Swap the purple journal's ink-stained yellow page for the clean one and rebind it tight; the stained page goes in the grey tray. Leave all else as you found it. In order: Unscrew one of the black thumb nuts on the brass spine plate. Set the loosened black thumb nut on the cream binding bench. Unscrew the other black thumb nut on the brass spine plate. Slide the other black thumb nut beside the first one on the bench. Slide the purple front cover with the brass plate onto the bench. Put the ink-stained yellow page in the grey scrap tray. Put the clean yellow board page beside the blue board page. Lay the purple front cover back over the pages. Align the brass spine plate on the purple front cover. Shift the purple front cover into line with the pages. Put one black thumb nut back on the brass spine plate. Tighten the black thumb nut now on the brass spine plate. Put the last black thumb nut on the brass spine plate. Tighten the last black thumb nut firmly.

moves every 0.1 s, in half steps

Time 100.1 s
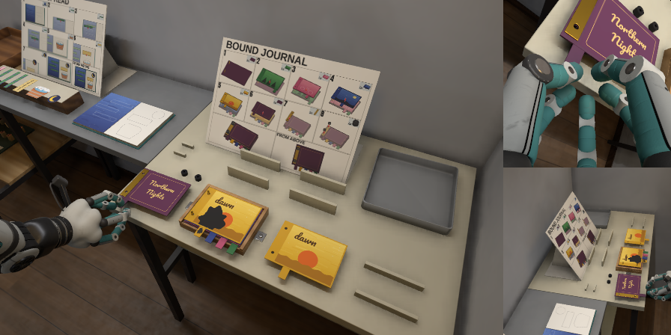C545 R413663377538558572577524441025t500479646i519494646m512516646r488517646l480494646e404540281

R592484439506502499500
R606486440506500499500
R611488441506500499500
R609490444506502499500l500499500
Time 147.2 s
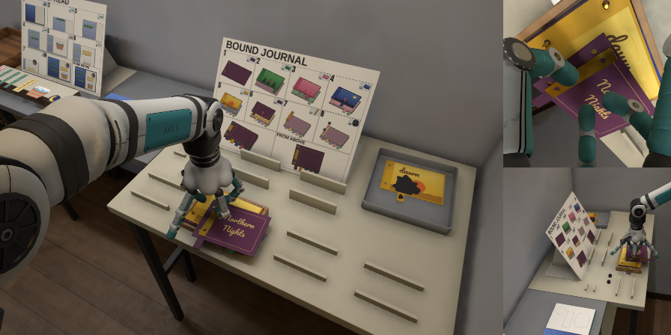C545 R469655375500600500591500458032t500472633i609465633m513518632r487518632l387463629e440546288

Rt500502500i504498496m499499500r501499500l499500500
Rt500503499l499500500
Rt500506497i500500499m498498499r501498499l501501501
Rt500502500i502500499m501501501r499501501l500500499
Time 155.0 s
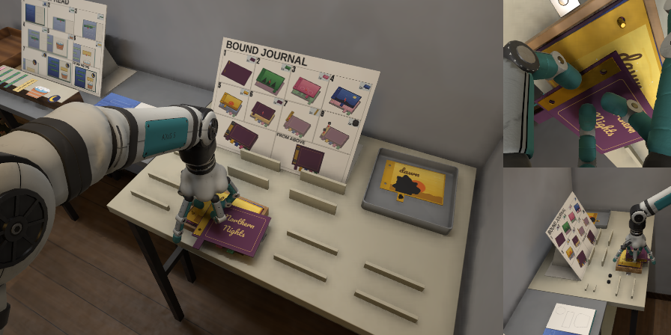C545 R466659376500600500592500461028t500478632i598468641m513518632r487518632l403468641e439548290

R496438511i512496492l487496491
R493436518i509497493l488496491
R493446518i506498494
R495462515l495499496
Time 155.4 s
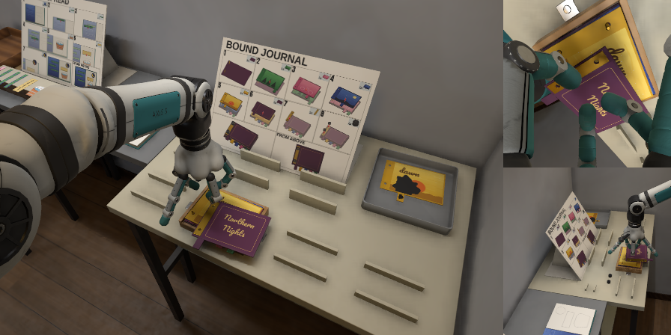C545 R465647380500600500592500461028t500478632i608465633m513518632r488518632l389464631e438547289

R496478509i504499496
R498490502i504499496l499500499
Ri504499497
hold
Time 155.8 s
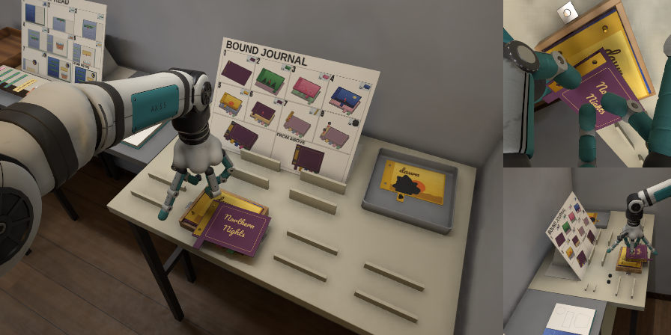C545 R465645381500600500592500461028t500478632i609465633m513518632r488518632l389464631e438547289

Ri504499496l498499498
Rt500498503i501500499m502502503r498502503l499499499
Rt500483512i494502505m510513512r490514512l505501504
Rt500462516i484505511m525533517r475534517l516505511
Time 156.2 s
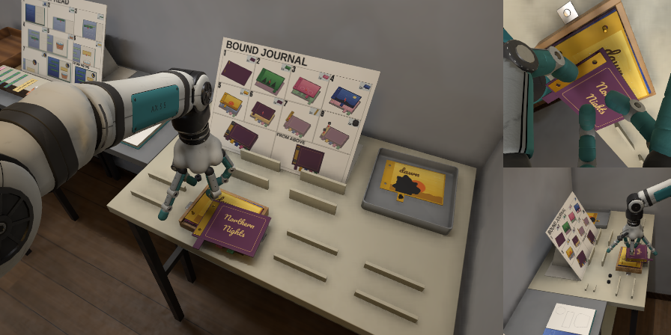C545 R465645381500600500592500461048t500467641i608465634m518526640r482526640l391464633e438547289

Rt500448512i478507514m531543513r468543513l523508515
Rt500452502i481506511m528538503r472538503l520507511
Rt500469497m519526497r482525497
hold
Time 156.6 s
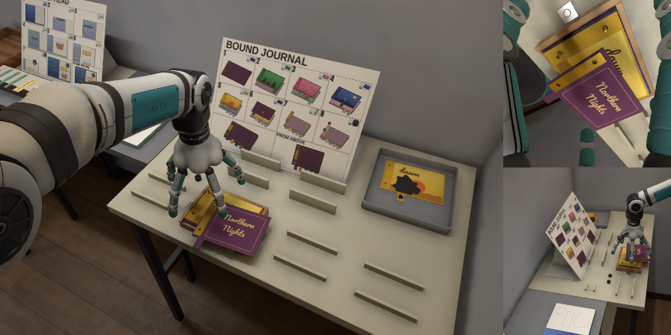C545 R465645381500600500592500461157t500412647i587472646m551570648r450569648l413472646e438547289

hold
Rm501501499
Rt500508500i496501500m498497499r501498499l504501500
Rt500512500i493502500m496494499r503495499l508502500
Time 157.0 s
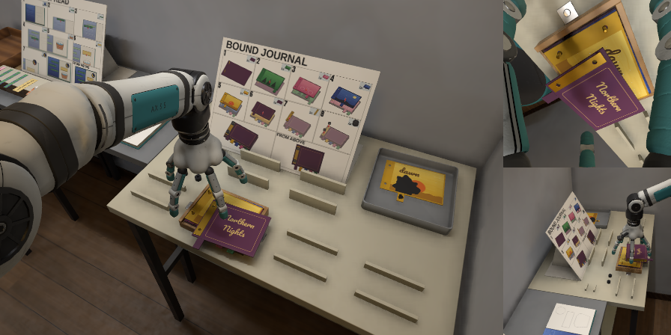C545 R465645381500600500592500461157t500415647i584473647m551570647r449570647l417473646e438547289

Rt500512500i491503500m495493500r505493500l510503501
Rt500508500i490503500m494492500r506492500l510503500
Rt500505500i490503500m494492500r506492500l510503500
Rt500504500i490503500m494491500r506491500l510503500
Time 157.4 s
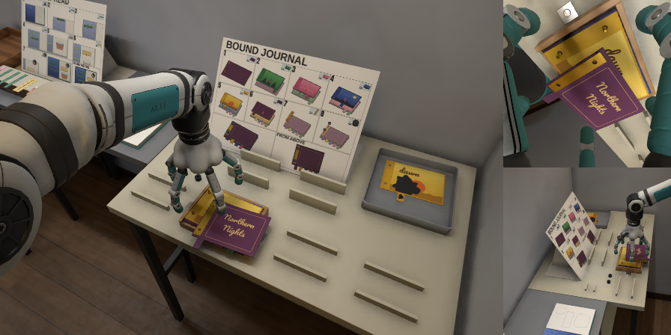C545 R465645381500600500592500461133t500426647i571477647m544561647r456561647l430477647e438547289

Rt500504500i490503500m494491500r506491500l510503500
Rt500505500i490503500m493491500r507491500l511504500
Rt500506500i490503500m493491500r507491500l511504500
Rt500507500i490503500m493491500r507491500l511504500
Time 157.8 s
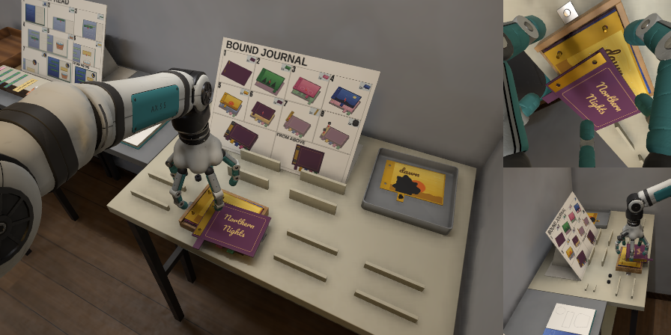C545 R465645381500600500592500461111t500433647i559481647m536550647r464550647l442481647e438547289

Rt500508500i490503500m493491500r507491500l511504500
Rt500508500i490504500m493490500r507491500l511504500
Rt500509500i489504500m493490500r507491500l511503500
Rt500508500i489504500m493490500r507491500l511503500
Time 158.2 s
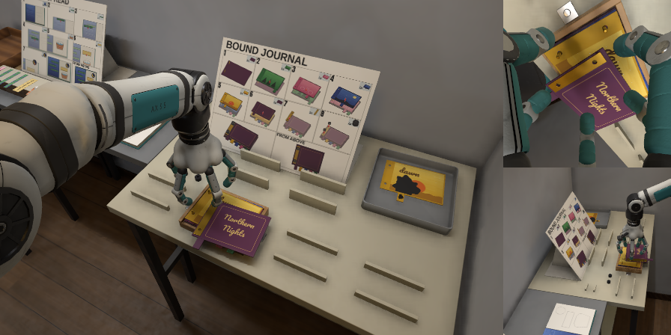C545 R465645381500600500592500461086t500443647i547485647m528538647r472539647l455485647e438547289

Rt500509500i489504500m493491500r507490500l511503500
Rt500510500i489504500m493491500r507490500l511504500
Rt500511500i488504500m493491500r507490500l511504500
Rt500511500i488503500m493490500r507491500l511504500
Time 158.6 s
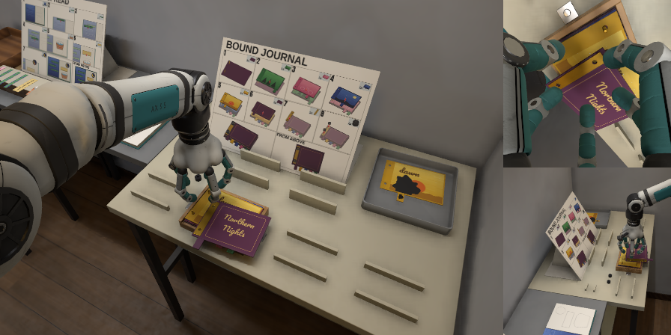C545 R465645381500600500592500461059t500456647i534489647m520528647r480528647l468490647e438547289

Rt500511500i488503500m493490500r507491500l512504500
Rt500511499i493502499m497495499r504495499l506502499
Rt500511499i493502499m497495499r504494499l506502499
Rt500511500m498497500
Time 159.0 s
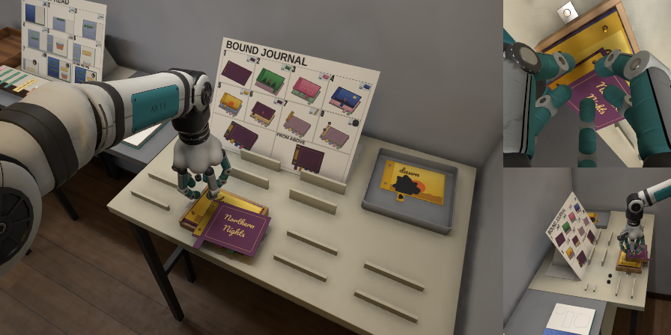C545 R465645381500600500592500461037t500470646i524492647m515520646r486520647l477493646e438547289

Rt500508500i498501500m499499500r500499500l501500500
Rt500502499i494502498m496495498r503495498l506502498
Rt500501500i499501500m499499500r501499500l501500500
Rt500501500r500501500l499500500
Rt500504499i497501499m499498499r501498499l502501499
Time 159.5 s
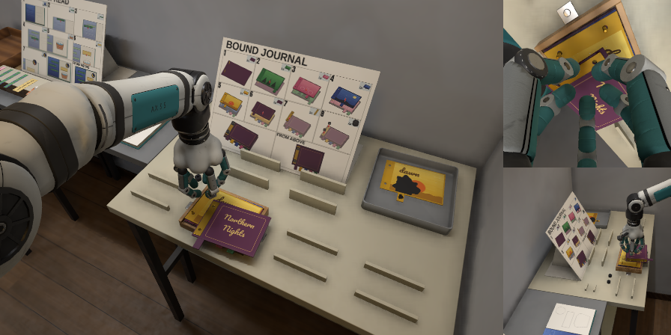C545 R465645381500600500592500461029t500475646i520494646m513517646r488517646l480493646e438547289

Rt500501500i501500500m500501500r499500500l499500500
Ri500499500m499500500
Rt500502500i496501499m498497499r502497499l503501499
Rt500500501i500500501m500500501r500501501l499500501
Rt500500501i501500500m501500500r500501500
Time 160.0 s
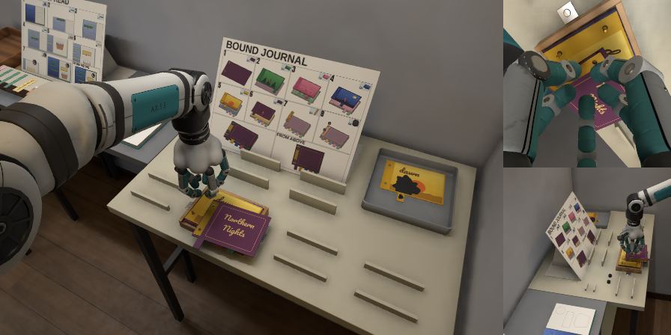C545 R465645381500600500592500461026t500477647i519494646m512516646r488517646l480494646e438547289

Rt500503498i496501498m498496498r503497498l504501498
Rt500502500i501500501m501501501r500500501l500500501
Ri502500501
hold
hold
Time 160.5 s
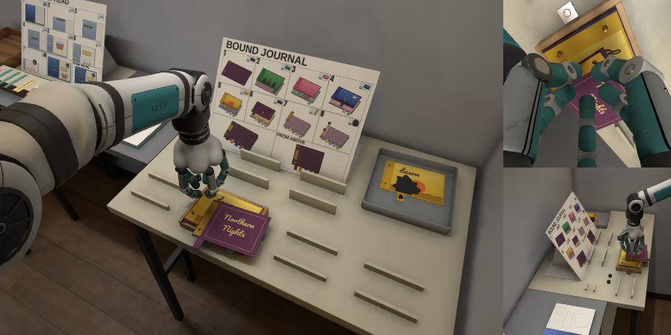C545 R465645381500600500592500461026t500479647i520494647m512517647r488517647l480494647e438547289

hold
R498492492508502498500
R497488484514504499500
R491484467520506500500
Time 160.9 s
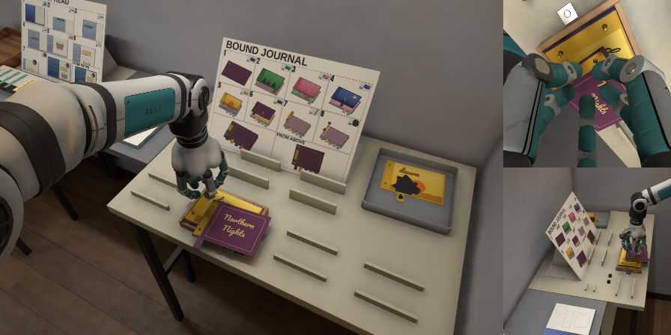C545 R465644379500600507591503459026t500479647i520494647m512517647r488517647l480494647e437544286

R489486453526508499500
R485486434532512498500
R482490420536516497500
R479502412540518496500
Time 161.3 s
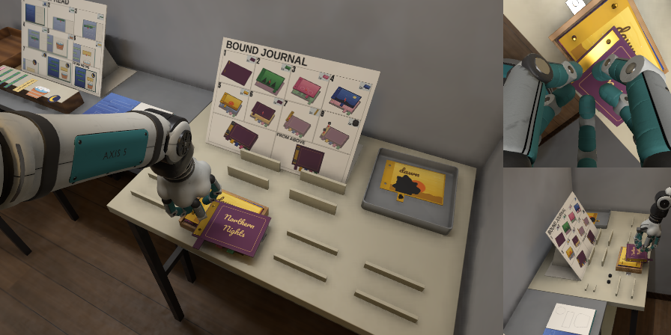C545 R461642365504595531587512452026t500479647i520494647m512517647r488517647l480494647e432531266

R478514411542518494500
R481530414539520490500
R483548426536520487500
R487556445532518486500
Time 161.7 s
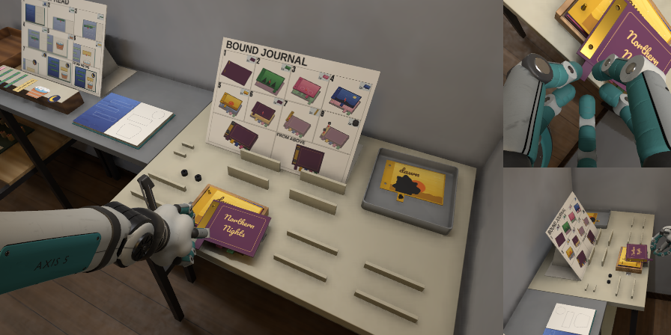C545 R457650349517581555581521445026t500479647i520494647m512517647r488517647l480494647e426525248

R494556469522514488500
R501546485515510491500
R503534495509506492500
R502518500
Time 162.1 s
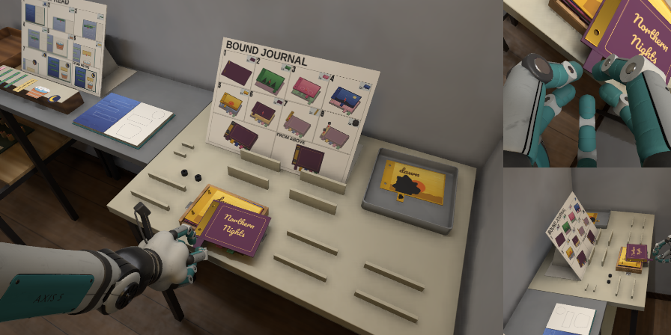C545 R458659347526574562579521442026t500479647i520494647m512517647r488517647l480494647e427526254

R502508498
hold
hold
hold
R503502504504500499500
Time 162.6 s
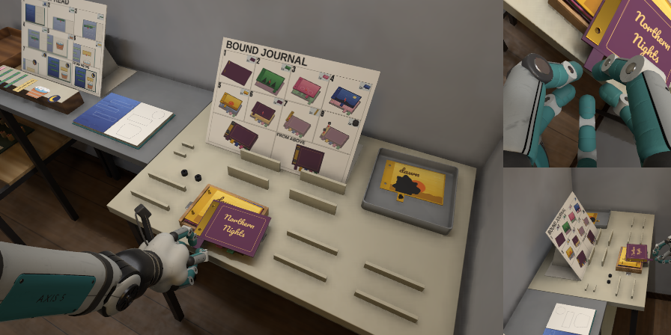C545 R458659347526574562579521442026t500479647i520494647m512517647r488517647l480494647e427526256

R504508509507500496500
R505514517511500496500
R509516523515500493500
R508512521515500493500
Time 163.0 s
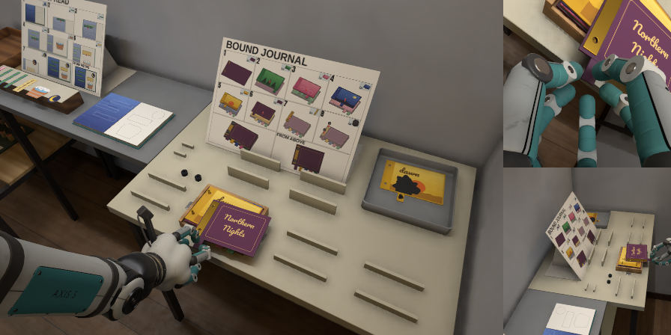C545 R459662351529568567579522443026t500479647i520494647m512517647r488517647l480494647e429529263

R507506515511500496500
R507502513
R506498511t500502500i498500500m498498500r501498500l503501500
R503498506t500505500i495501500m496495500r503495500l506502500
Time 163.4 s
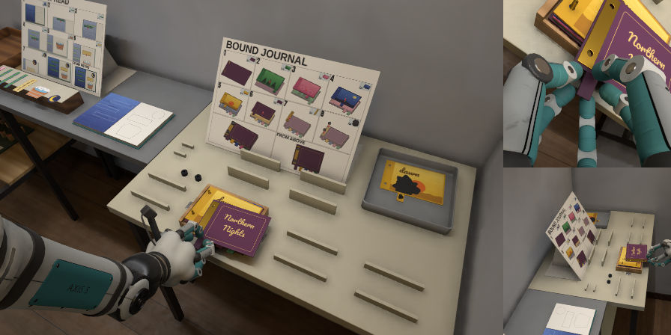C545 R460663355530564571580524444025t500479647i520494647m512517647r488516647l480494647e430531267

Rt500505500
Rt500505500i495502500m496495500r504495500l506502500
Rt500505499i495502499m496495499r504495499l506502499
Rt500505500i495502500m497496499r504495499l507502499
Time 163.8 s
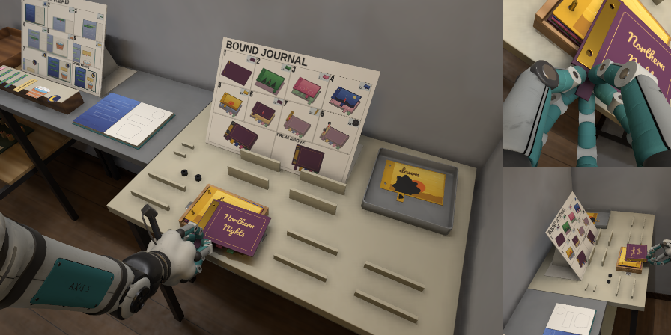C545 R461663355530564570580524444014t500485647i514495647m509512648r491512648l486496648e430531267

Rt500501500i495502500m499499499r501499499l502500499
Rt500500499i495501500
Ri494502500
Ri493502502
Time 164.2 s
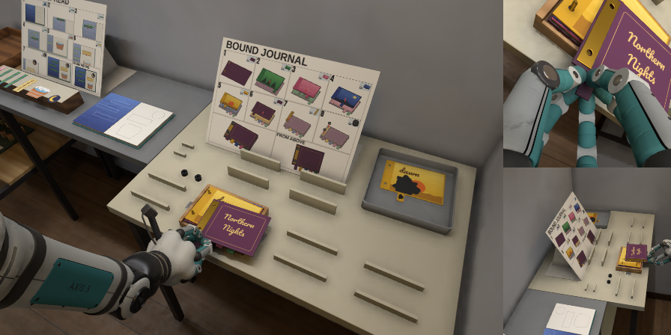C545 R461663355530564571580524445014t500485647i509497647m509512648r491511647l487496648e430531267

Rt500506497i491503496m494492495r506493495l510503495
Rt500518490i477507480m485479483r516479483l526508482
Rt500527481i466511463m478469469r524469468l538511467
Rt500528479i463512459m477468465r525467463l541511462
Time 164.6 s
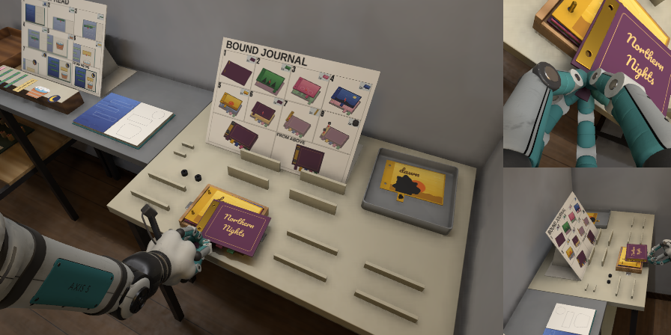C545 R461663355530564571580524445007t500489645i507498647m506509645r491509647l488497647e430531267

Ri464512461
Ri465512463
Rt500524481
hold
hold
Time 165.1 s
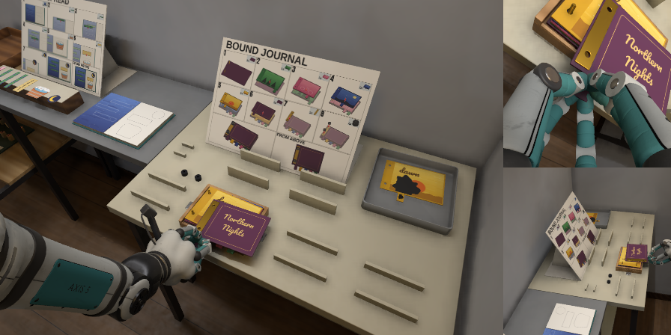C545 R461662355530563572580524445005t500491644i506498646m506509645r491508646l488497647e430531268

R499502496500500500500
R501502496504500499500
R501502496507500496500l539511463
R501500494509500496500
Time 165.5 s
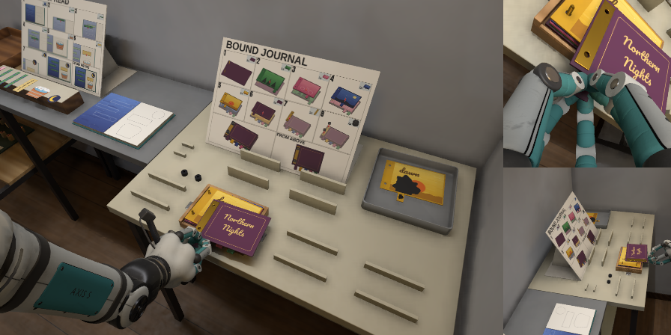C545 R461662355532558575581525447005t500491644i505499645m505509645r491508646l488497647e431532269

R501498494513500495500
R501498494517500493500l539512463
R499498496519502492500r524470465
R500496498519500492500m479469466l538512464
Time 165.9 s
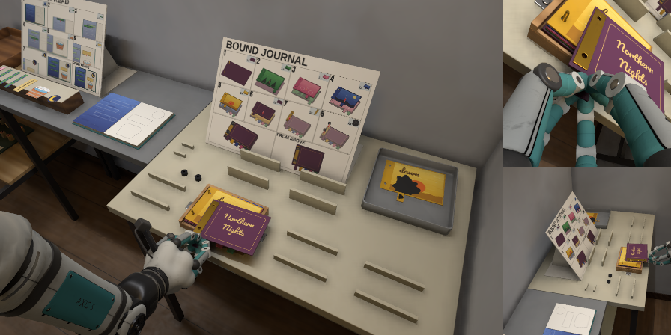C545 R461662355535546582582528450004t500491644i505499645m505509645r492508646l489497646e432535274

R499494496519500492500i467510465r523471466
R499494496519500492500r524470465
R499494496518500490500
R500492498518502490500
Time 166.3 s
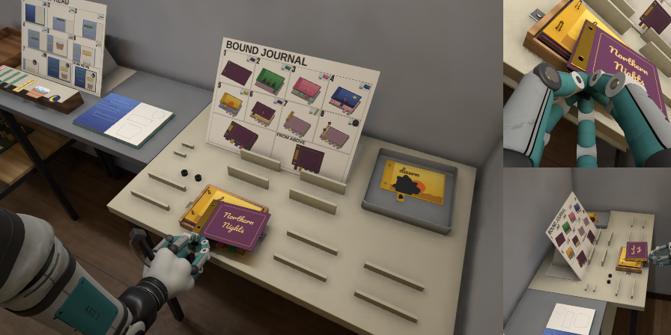C545 R461660354537532587584529454004t500491644i505499645m506509645r494507645l489497646e433539281

R498486500521508494500
R496480503522514496500
R496478503518514497500r522471467
R495480505514512497500
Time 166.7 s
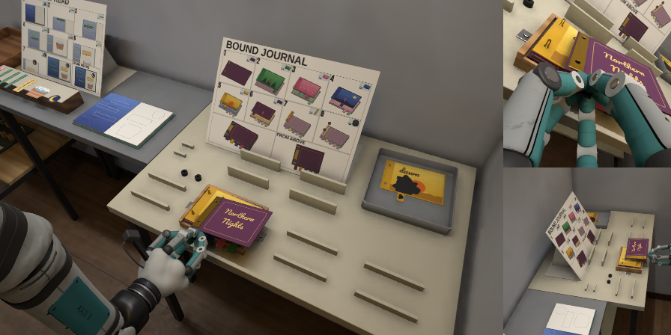C545 R460656356545519587580533451003t500490644i505499645m506509645r495507644l490497646e430543287

R497484505508508498500
R497486505
hold
hold
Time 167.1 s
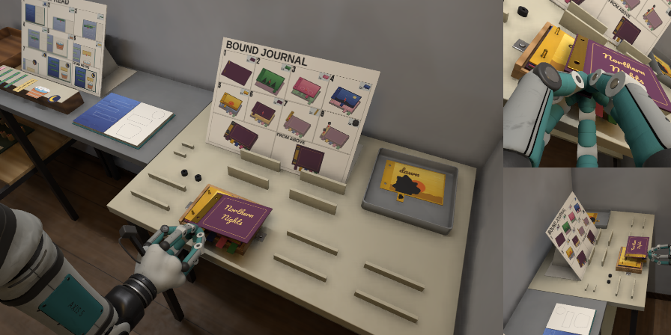C545 R460654357548517586579534449003t500490644i505498645m505509645r495507644l490497645e428543287

hold
R498498500502500502500
R496498503505500505500
R494502509508498509500
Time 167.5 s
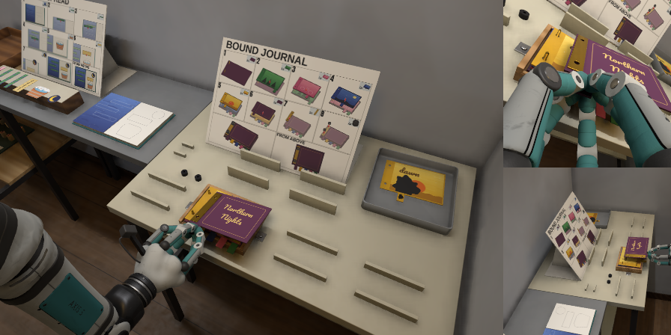C545 R459655357547517587578537450003t500490644i505498645m505509645r495507644l490497645e428543287

R491504516509498513500
R488506523509498515500
R485506525509498513500
R487508525508498509500
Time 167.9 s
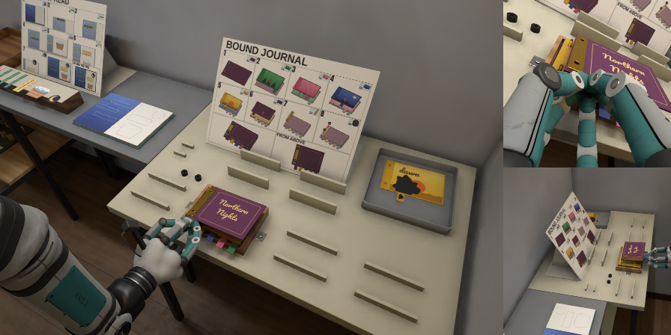C545 R457656363544516588575548454003t500490644i505499645m507508645r495507644l490497645e427546290

R488506521505498507500
R493506514m477471466l537511465
R495504507
hold
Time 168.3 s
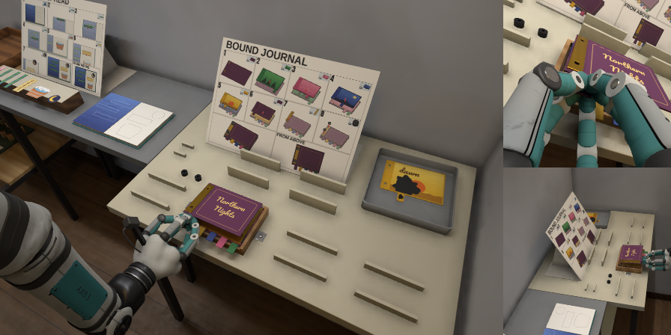C545 R455658366543515589574550455003t500490644i505499645m505509645r495507644l490497645e426548292

hold
hold
R500502498
R500508498
R499510496
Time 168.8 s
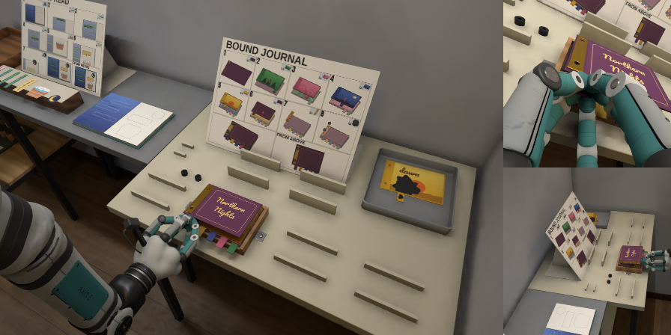C545 R455659366543515589574550455003t500490644i505499645m505509645r495507644l490497645e426549293

R499510496498500502500
R500508498494500503500
R502508498493500504500
R502508498493500504500
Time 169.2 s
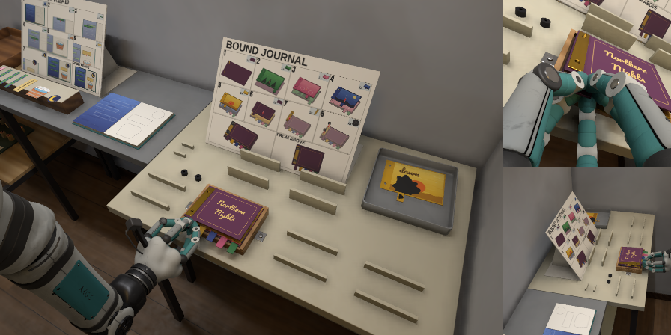C545 R455662366543520588573550453003t500490644i505499645m505509645r495507644l490497645e427549294

R500506498493500504500
R500504498493500504500
R500504498493500504500
R500504498494500503500
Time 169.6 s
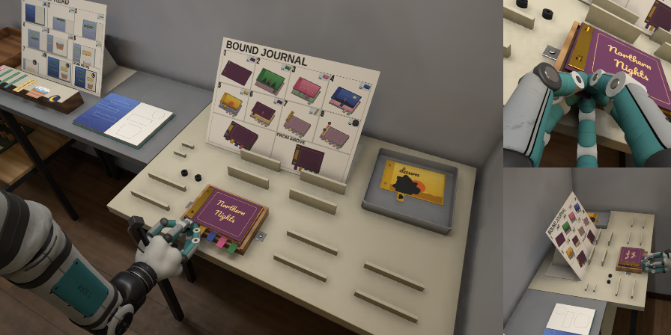C545 R455663366542525587572549451003t500490644i505499645m505509645r495507644l490497646e427548292

R500502498496500503500
R502502498496500503500
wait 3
R500498498500500500500
hold
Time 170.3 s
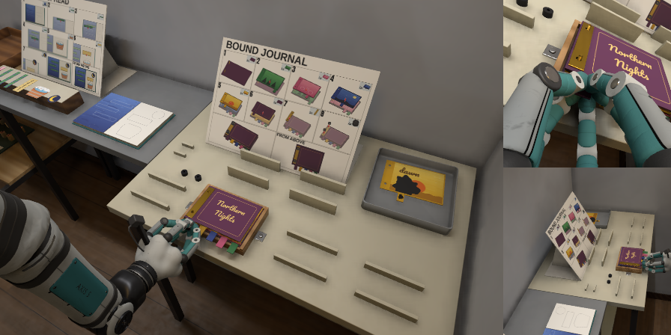C545 R455663366542526587572549450003t500490644i505499645m505509645r495507644l490497646e427547291

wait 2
R500498498500500500500
hold
Rt500524481i467511465m478470466r521471467
Rt500523481i468511465m477470466r520471467l536511465
Ri469511466m478470467r519472468l535511465
Rt500514488i479507479m483478479r513480480l525508478
Rt500499498i500501495m494494495r501496495l505502494
Rt500490502i515496502m501506501r492507502l491497501
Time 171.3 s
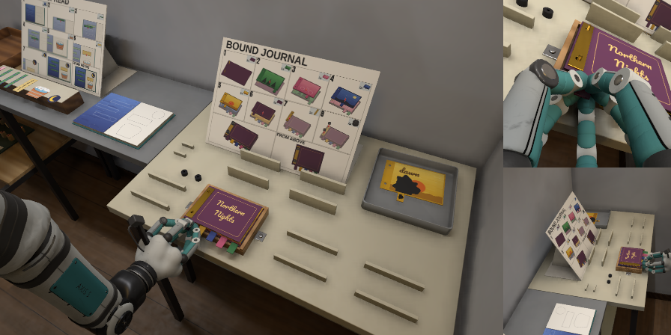C545 R455663366542526587572549450005t500488643i507499643m505508645r493507643l488496645e426547292

Rt500489503i517495504m502507502r491509503l490497502
Rt500491504m502509503l491498502
R499498496t500494502i509497502m506510502r496506501l493498501
R497502486m507511502r497506502l495498501
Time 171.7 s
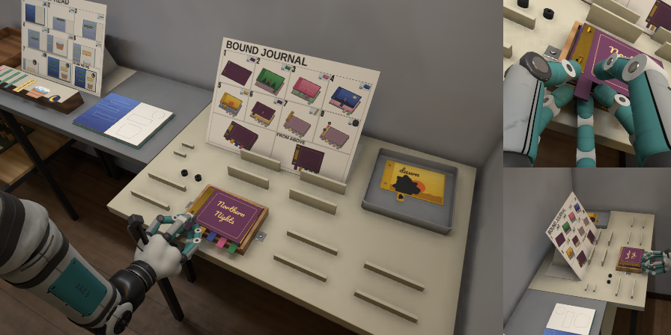C545 R455663366542526587572549450023t500477647i523494647m509515646r488514645l478494647e426547291

R491502477498500502500t500499500i501499500m508510501r497507502l498499500
R486498470495500505500t500501500m506508501l501500500
R484492472491498508500i499500500m504505501r497506502
R487476484484496513500i499500500r500501500
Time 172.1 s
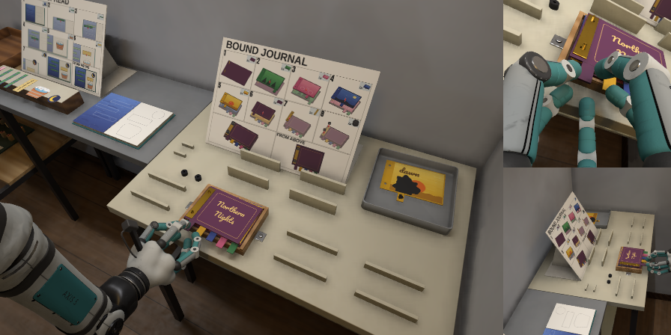C545 R452663361540533586570550448035t500477647i523493647m517523647r485520647l478493647e425544288

R488462502475492519500i498500500m497497500r501498500l501500500
R492452524472490522500m495495499r501497499l501500500
R498446543470488522500
R504448562467488521500m498497500
